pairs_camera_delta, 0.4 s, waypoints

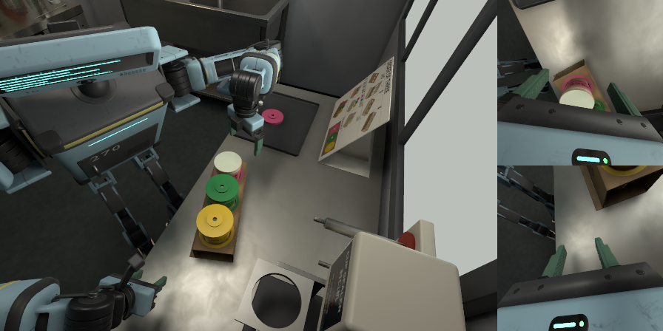R -243 280 640, 12 10 99, 97 20 -13, 55. L -13 -78 836, -3 64 77, 66 59 -47, 110. Base. Camera 751, 3 -64 -77

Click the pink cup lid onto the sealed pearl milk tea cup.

R: position x=+0 y=+0 z=+0 | L: position x=+53 y=-82 z=+106 rotation rx=+0.3 ry=+0.7 rz=+1.0 | base forward=+0 left=+0 turn_left=+0.0
